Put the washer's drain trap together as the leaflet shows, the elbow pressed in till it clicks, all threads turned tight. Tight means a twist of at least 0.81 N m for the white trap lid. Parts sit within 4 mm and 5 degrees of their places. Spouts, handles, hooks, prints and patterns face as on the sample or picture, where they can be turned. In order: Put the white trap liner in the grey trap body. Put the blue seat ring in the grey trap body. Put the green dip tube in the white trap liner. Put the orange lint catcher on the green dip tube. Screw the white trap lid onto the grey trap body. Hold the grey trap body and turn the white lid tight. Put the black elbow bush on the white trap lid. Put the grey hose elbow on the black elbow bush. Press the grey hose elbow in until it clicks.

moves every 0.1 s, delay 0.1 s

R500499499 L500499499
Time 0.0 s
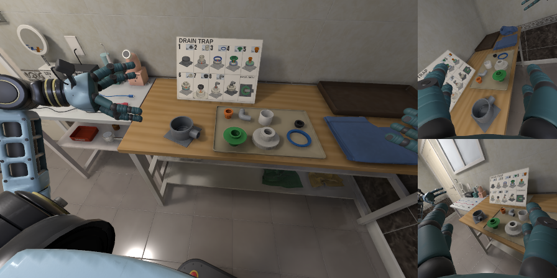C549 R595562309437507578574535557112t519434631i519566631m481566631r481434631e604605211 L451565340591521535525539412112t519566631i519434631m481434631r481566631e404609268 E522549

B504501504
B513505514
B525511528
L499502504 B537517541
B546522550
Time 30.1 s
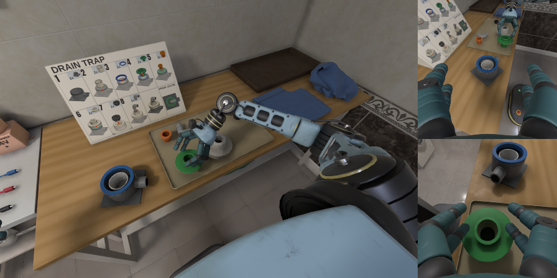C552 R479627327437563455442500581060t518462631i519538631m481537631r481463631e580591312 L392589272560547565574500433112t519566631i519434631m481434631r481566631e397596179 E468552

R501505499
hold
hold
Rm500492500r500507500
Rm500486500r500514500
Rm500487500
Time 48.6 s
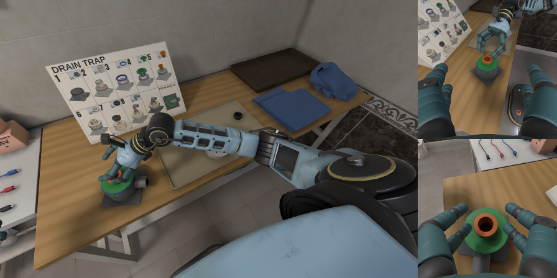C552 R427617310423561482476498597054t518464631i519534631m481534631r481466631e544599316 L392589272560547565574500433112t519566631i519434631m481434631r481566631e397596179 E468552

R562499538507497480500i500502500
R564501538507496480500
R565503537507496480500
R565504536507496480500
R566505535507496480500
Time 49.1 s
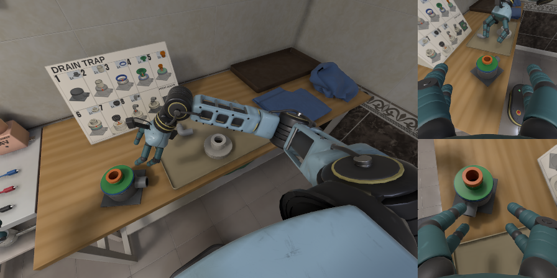C552 R449617324442580486471495596059t518462631i519537631m481538631r481462631e556589322 L392589272560547565574500432112t519566631i519434631m481434631r481566631e397596179 E468552

R567507534507496479500
R568508532506496479500
R569510530506496479500
R569510528506495480500
R569511527505495480500
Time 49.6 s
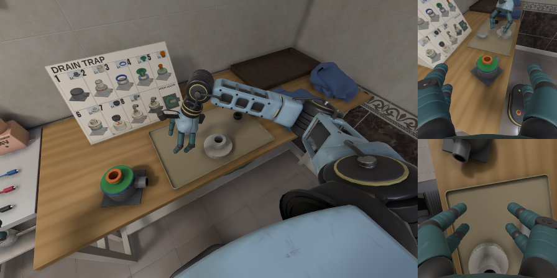C552 R476620338465594492465495594059t518462631i519537631m481538631r481462631e568581324 L392589272560547565574500432112t519566631i519434631m481434631r481566631e397596179 E468552

R567514526505495479500
R564516525505496480500
R556518521504496482500
R545518517503497485500
R530514510502498490500
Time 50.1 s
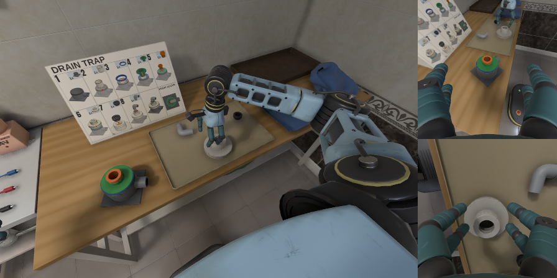C552 R501625348491600498459498591059t518462631i519537631m481538631r481462631e577575322 L392589272560547565574500432112t519566631i519434631m481434631r481566631e397596179 E468552

hold
hold
hold
hold
hold
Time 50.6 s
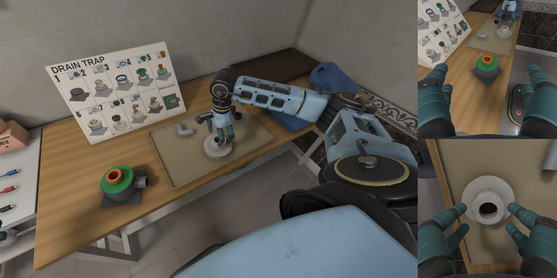C552 R509629351499600499457500590059t518462631i519537631m481538631r481462631e579575321 L392589272560547565574500433112t519566631i519434631m481434631r481566631e397596179 E468552

R500508500501500499500
R500515501
R500522501
R500522501
R500520499
R501516499
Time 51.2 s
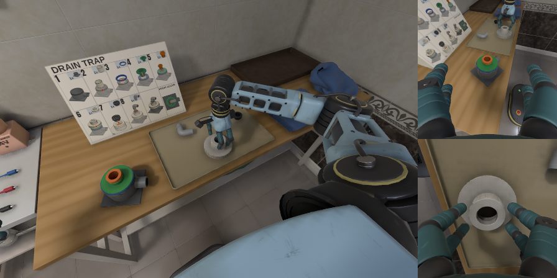C552 R508634352500600500457500590059t518462631i519537631m481538631r481462631e578576321 L392589272560547565574500433112t519566631i519434631m481434631r481566631e397596179 E468552

R501510499
hold
hold
hold
hold
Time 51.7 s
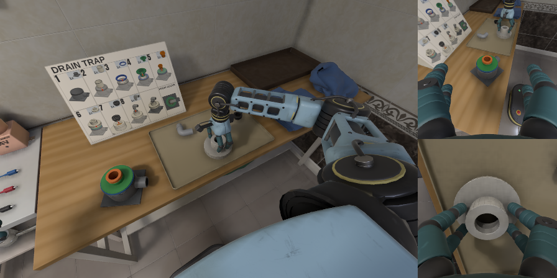C552 R508639352500600500457500590059t518462631i519537631m481538631r481462631e578578321 L392589272560547565574500433112t519566631i519434631m481434631r481566631e397596179 E468552

Rt500510500i500495500m500490500r500511500
hold
Rt500505500i500495500m500495500r500505500
Rt500499500i500495500m500499500r500504500
Ri500495500
Rt500505499i500495499m500493499r500507499
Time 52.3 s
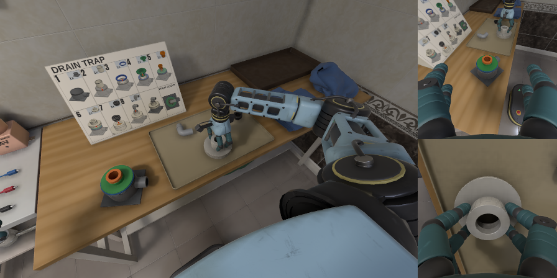C552 R508639352500600500457500590048t518468631i519533631m481532631r481470631e578578321 L392589272560547565574500433112t519566631i519434631m481434631r481566631e397596179 E468552

Rt500513497i500484497m500483496r500517496
Rt500519495i500475493m500474492r500526491
Ri500473492m500473492r500527491
Ri500473492
Rm500473492
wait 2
R500488499500498500500 L512506502
R500474499500497500500 L524514505499499499500
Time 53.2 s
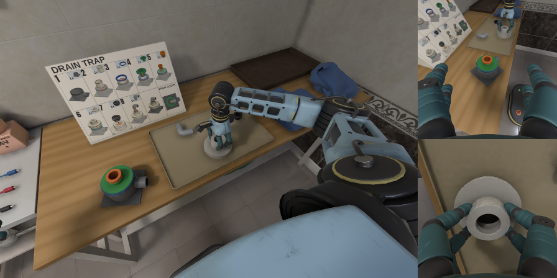C552 R508639352500600500457500590043t519472630i519531631m481529631r481473631e578578320 L392589272560547565574500433112t519566631i519434631m481434631r481566631e397596179 E468552

R498457499500493500500 L539524510498498498500
R493446498500489500500 L549532512498498497500
R476449494500485500500 L557537514498498496500
R458458491500483500500 L560541513498498496500
R441471488500483500500 L560544512498498496500
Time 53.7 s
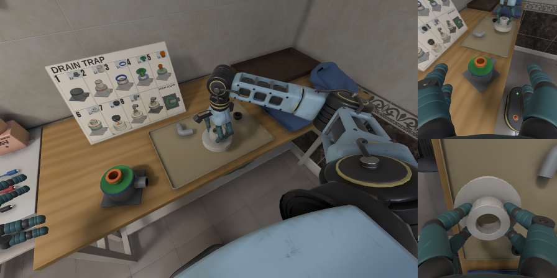C552 R506624351500600500448500585043t519472630i519531631m481529631r481473631e577574323 L405598276559547565575497434112t519566631i519434631m481434631r481566631e403602177 E468552

R432480486500484500500 L559547510498498496500
R429485485500484500500e434498516 L558551507497498496500
R428487484500484500500e433493512 L557552505497497496500
R428488483500484500500e432483509 L556552503497498496500
R428488481500484501500 L555550503498498496500
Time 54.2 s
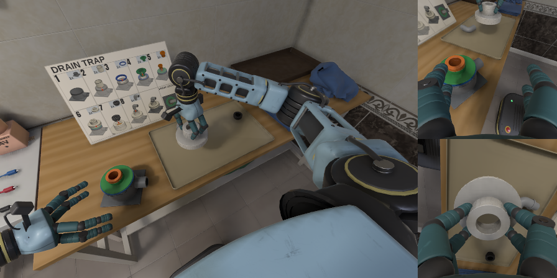C552 R481615346501600500430501571043t519472630i519531631m481529631r481473631e554574329 L428617281560546566577490437112t519566631i519434631m481434631r481566631e415609173 E468552

R430488477501484501500 L550542502498498496500
R432489472501484501500 L543533502
R436490465501484501500 L529521500
R439491458501484501500
R443492452500484501500 L506504499499500500500
